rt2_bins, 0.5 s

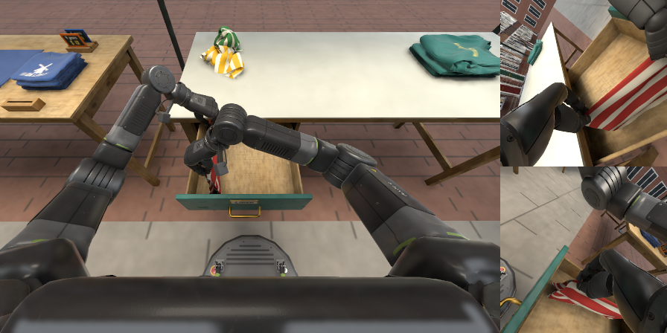R 371 149 821, 0 0 -100, -1 100 0, 0, tips 14 39 125, 21 51 126, 4 52 126, -13 48 122, -28 49 109. L 572 150 821, 19 0 -98, 0 100 0, 0, tips 14 -38 125, 19 -53 126, 5 -52 126, -13 -48 122, -27 -49 109. Base. Head 0 54. Camera 117 3 1295, 50 0 -87, 0 -100 0

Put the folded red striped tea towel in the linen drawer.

0 128 97 112 135 127 128 255 128 128 128 128 128 128 128 128 128 128 128 128 128 128 128 128 98 111 132 129 130 255 128 128 128 128 128 128 128 128 128 128 128 128 128 128 128 128 128 128 128 128
